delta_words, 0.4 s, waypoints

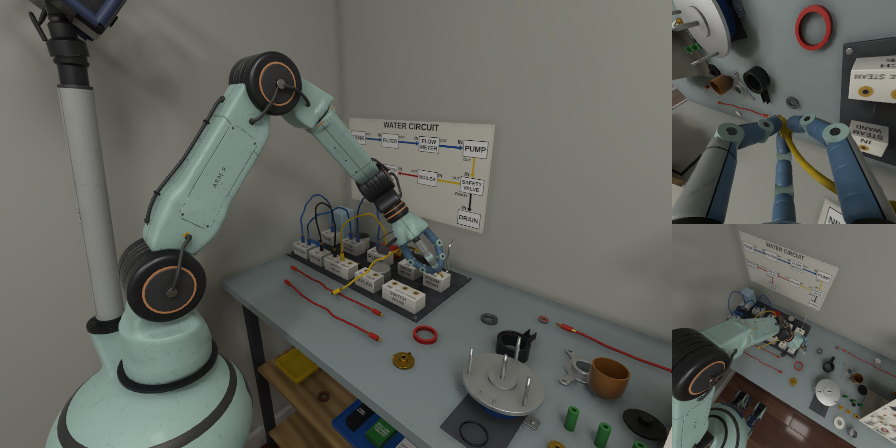R 219 430 754, 55 79 -28, 7 29 96, 7, tips 0 -11 145, 11 6 145, -10 6 145. Base. Camera 590, -2 38 93, 100 5 0

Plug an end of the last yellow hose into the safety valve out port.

R left 1 up 18 near 5 tipaway 15 cw 5 tipleft 20 open 2t500519489i476487482m524487483
